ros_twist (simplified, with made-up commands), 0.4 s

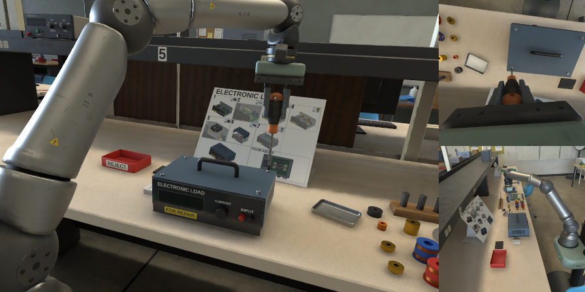R 521 -284 258, 1 0 -100, -19 98 0, 32. Base. Camera -194 -362 388, 91 28 -30, 31 -95 6

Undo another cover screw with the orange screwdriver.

twist: {linear: {x: 0.001, y: -0.007, z: -0.003}, angular: {x: -0.01, y: -0.01, z: 2.10}}
gripper: {position: 0.022}
cmd_vel: {linear: {x: 0.000, y: 0.000}, angular: {z: 0.000}}
